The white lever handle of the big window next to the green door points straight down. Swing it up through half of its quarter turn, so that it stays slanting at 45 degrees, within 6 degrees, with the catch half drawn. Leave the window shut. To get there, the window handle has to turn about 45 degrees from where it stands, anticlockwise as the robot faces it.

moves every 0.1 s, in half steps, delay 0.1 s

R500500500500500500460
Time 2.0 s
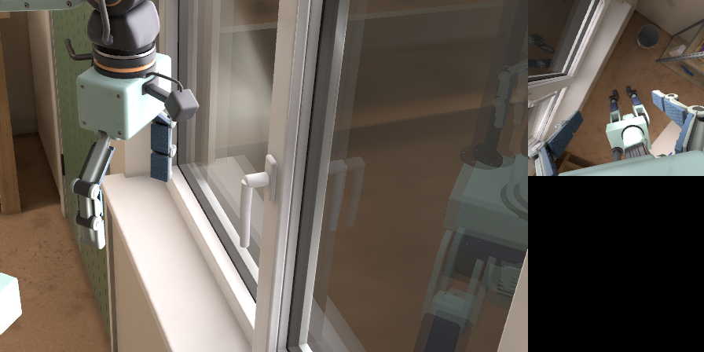C533 R472642450500600501462500408138e394600480

R505514520500492496460
R515536550500480487460
R520548573499474480460
R519550577499472479460
R521552576499470479460
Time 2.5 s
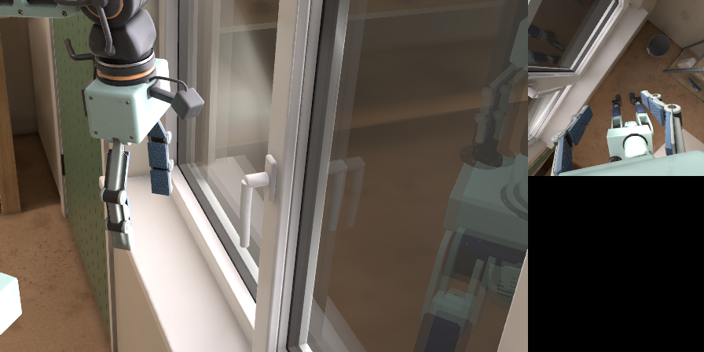C533 R475651463512599501478504402091e383599483

R523552575501470479471
R523552575501470479500
R522550574501472479500
R521550576501470479500
R521552576500470478500
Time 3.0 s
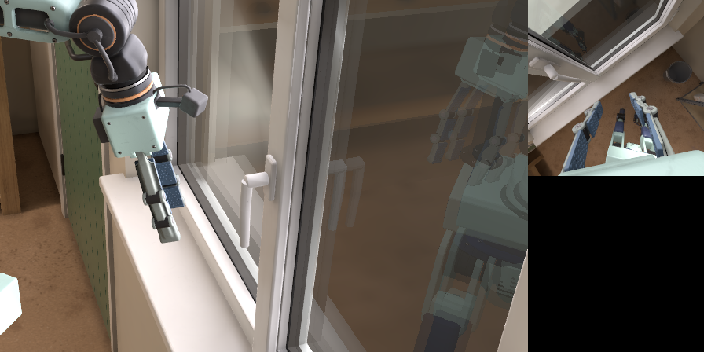C533 R481665484529595507507505400062e373600484

R520552575500472478500
R520550575501472479500
R521550576501470479500
R521550576501470479500
R515538555499478485500
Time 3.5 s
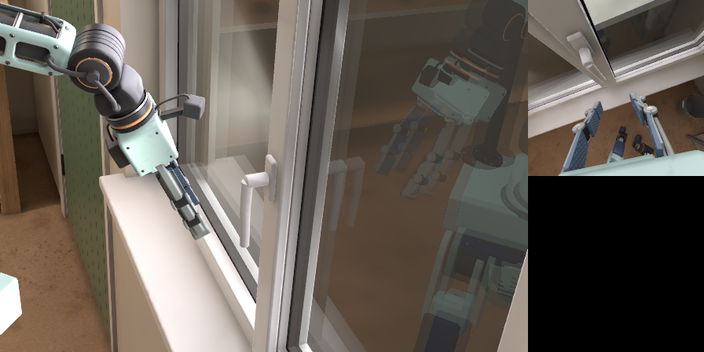C533 R487679505544588517534501406062e370600483

R507516523
hold
hold
hold
R505504502
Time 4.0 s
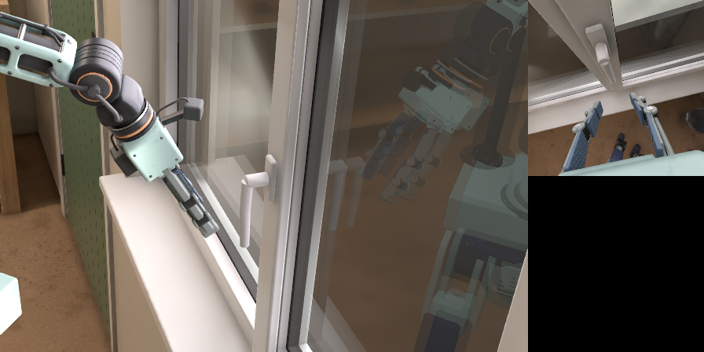C533 R488681508546587518538499407062e371600483

R528522511
R552544521
R563554525
R559550525502500499484
R542536518
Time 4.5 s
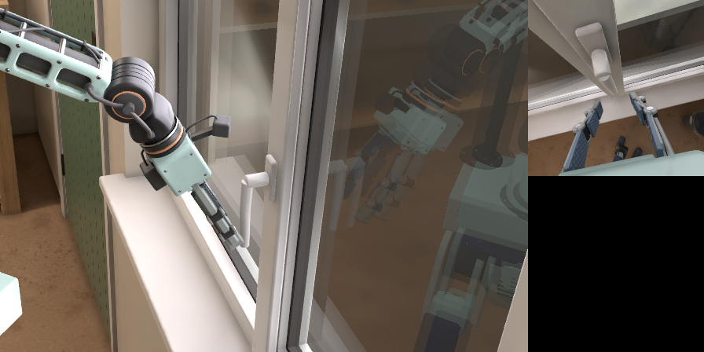C533 R500692513546587519538500407061e387599485

R529522510
R514510506
hold
hold
R499500498500500500460
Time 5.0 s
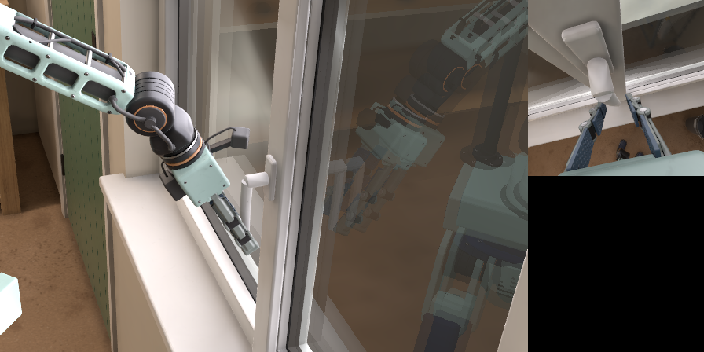C533 R504695514546587519538500407046e392600486

R500500500500500500460
R500500500500500500460
R500500500500500500467
hold
hold
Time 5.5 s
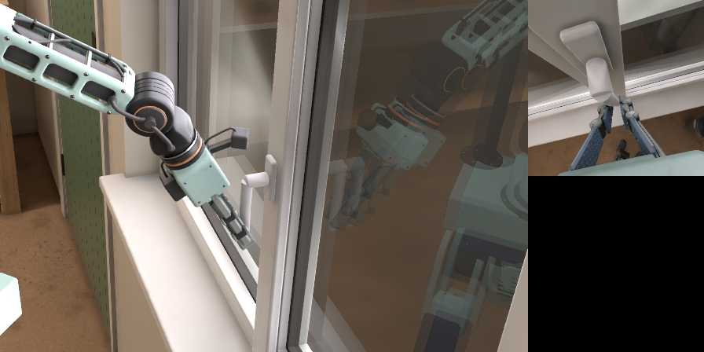C533 R504695514546587519538500407016e392600486

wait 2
R509498482492500497500
R518496463483500493500
R522494449472500487500
R527490440461502483500
R525486441460504482500
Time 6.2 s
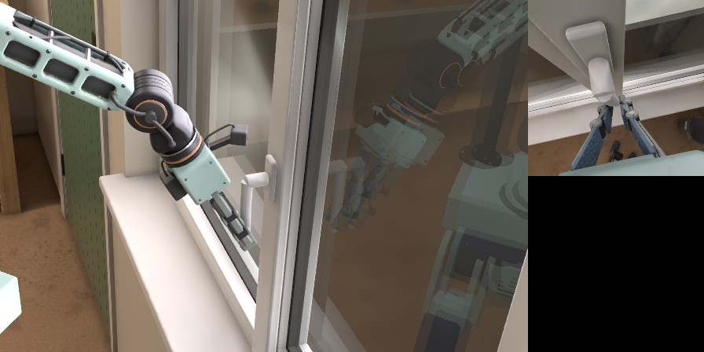C533 R505695511550586509540487409016e392600486

R524480444460504482500
R524476444460504482500
R525472446459504480500
R522468449461504479500
R521464452461504479500
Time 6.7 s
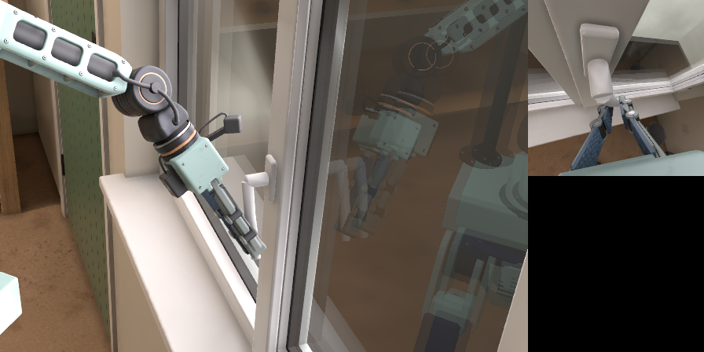C533 R508692504561577482536453420016e392600487

R520460455461504479500
R518460458464504482500
R516466468477504484500
R512472474489504490500
hold
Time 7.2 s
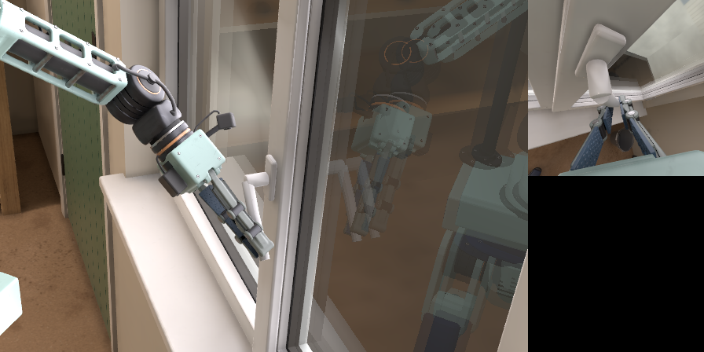C533 R510689499568564464530431434016e395600489

hold
R505488491498502496523
R501498497500500500537
R497506504
R498506505
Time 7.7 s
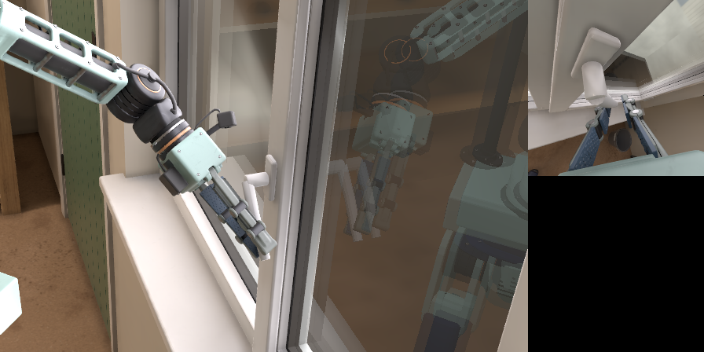C533 R510688499568565464530432434037e395600489

hold
hold
hold
hold
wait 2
Re503500492
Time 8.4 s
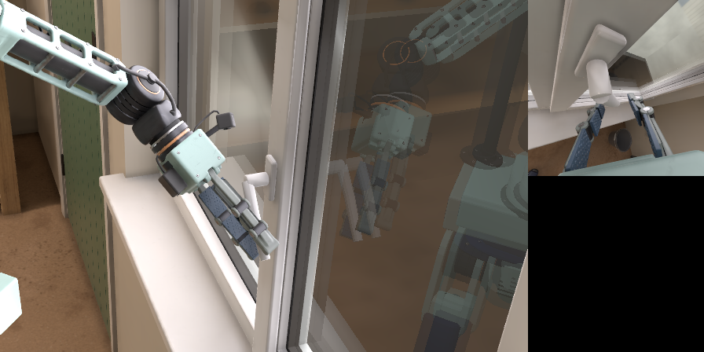C533 R510689499568564464530431434054e395600489

hold
hold
Re505500491
hold
hold
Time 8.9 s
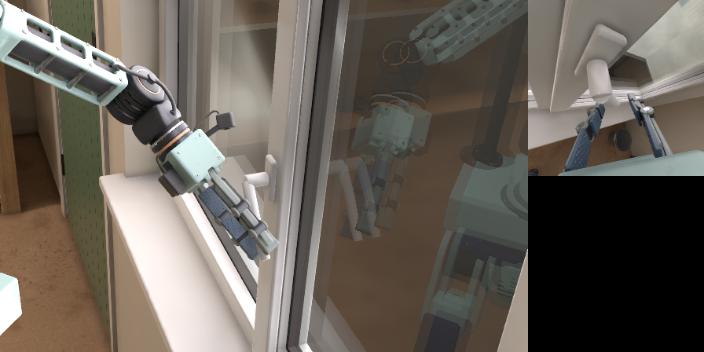C533 R510689499568564464530431434054e396600487

Re506500488
hold
Re508502485
hold
Re511502481
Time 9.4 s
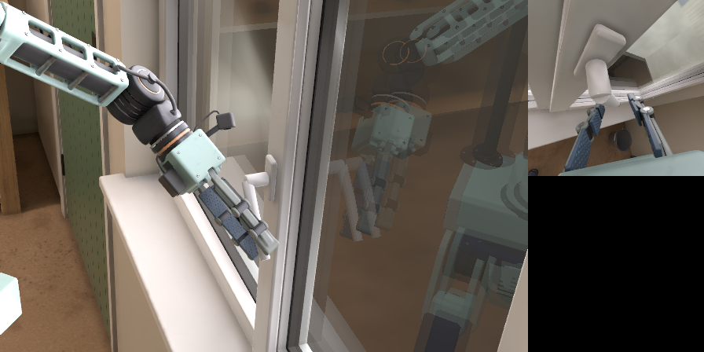C533 R510689499568564464530431434054e398600484

Re515502475
Re517504472
R501502502e521506465
Re528510457
Re533514449
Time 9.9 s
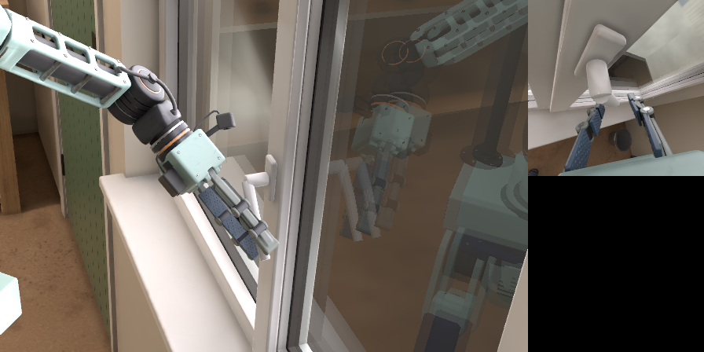C533 R510689499568564464530431434054e401601478

Re540518441
Re547524435
Re549530436
Re552536437
R490494498500500500540e533530449
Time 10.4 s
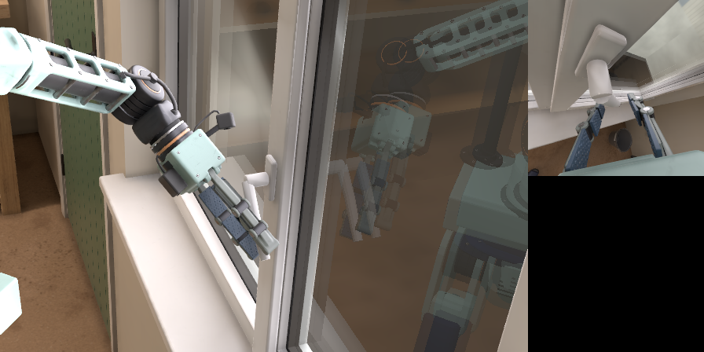C533 R510689499568564464530431434054e415609459

R468486498500500500540e495510467
R445472496499500498540e462494476
R429456494499500498531e452494470
R426446494e457502456
R430440494e468510456
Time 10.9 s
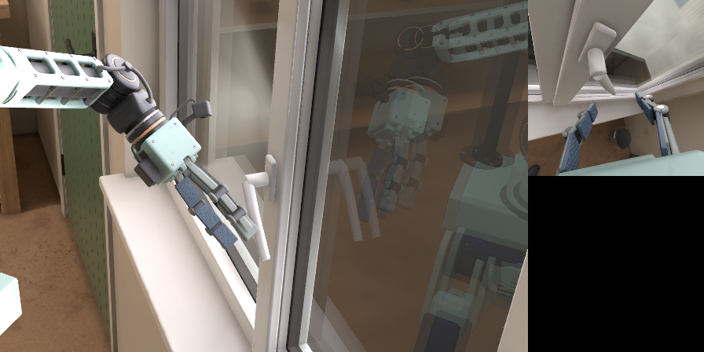C533 R497681498569563465530431434096e408610448

R445448496
R470474497
R494496501
hold
hold
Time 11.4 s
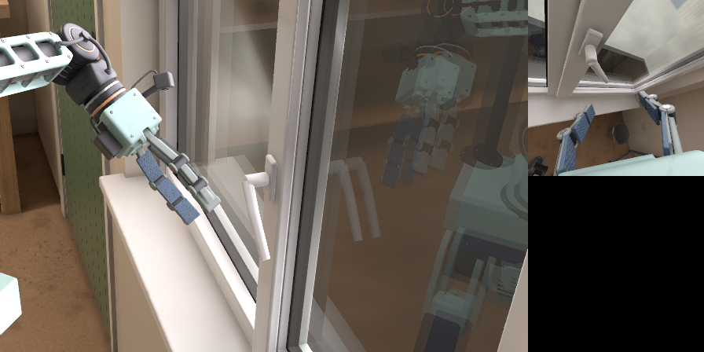C533 R488673497568564465530431434096e405612443

hold
hold
hold
hold
hold
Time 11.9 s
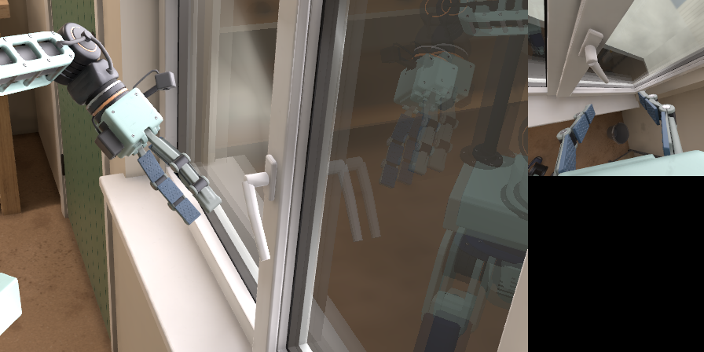C533 R488673497568564464530431434096e405612443

hold
hold
hold
hold
hold
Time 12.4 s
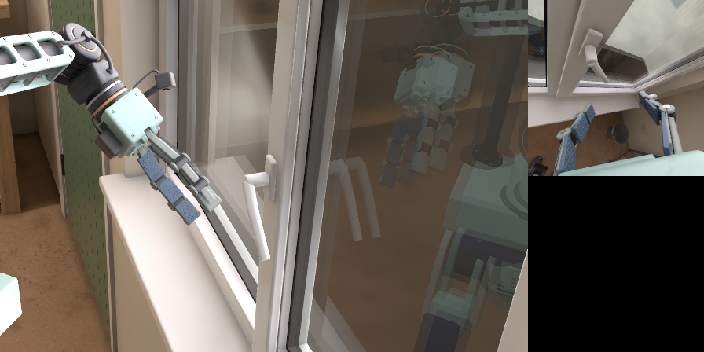C533 R488673497568564464530431434096e405612443

done
